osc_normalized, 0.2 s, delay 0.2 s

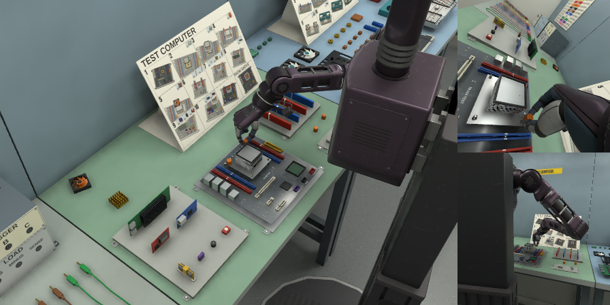R 395 -155 55, 0 1 -100, 66 75 1, 2, tips 13 29 104, 13 50 105, 6 37 53, -9 35 47, -18 35 43. Base. Camera -2 772 1043, 30 -63 -72, -90 -44 0

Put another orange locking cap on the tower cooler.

[-0.001, -0.001, -0.019, 0.000, 0.000, 0.000, 1.00, 0.000, 0.000, 0.000, 0.000, 0.000, 0.000, 0.000, 0.000, 0.000, 0.000, 0.000, 0.000, 0.000, 0.000, 0.000, 0.000, 0.000, 0.000]
